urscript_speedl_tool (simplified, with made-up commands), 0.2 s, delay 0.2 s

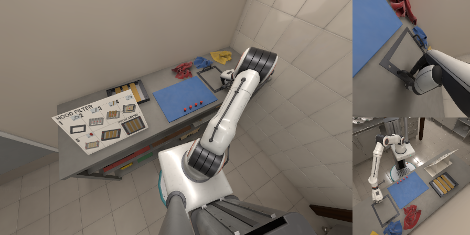R 437 765 767, 32 94 13, -37 0 93, 6, tips 22 47 176, 22 86 178, 9 62 105, -14 57 94, -30 55 85. Base. Camera 1640, 0 87 50, 100 0 0

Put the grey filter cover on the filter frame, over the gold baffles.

speedl(in_tool([0.000, 0.000, 0.000, 0.00, 0.00, 0.00]), a=5)
rq_move(255)
set_thumb([0.002, 0.013, 0.000])
set_index([0.001, -0.017, 0.000])
set_middle([0.000, 0.000, 0.000])
set_ring([0.000, 0.000, 0.000])
set_little([0.000, 0.000, 0.000])
set_base([0.000, 0.000, 0.00])
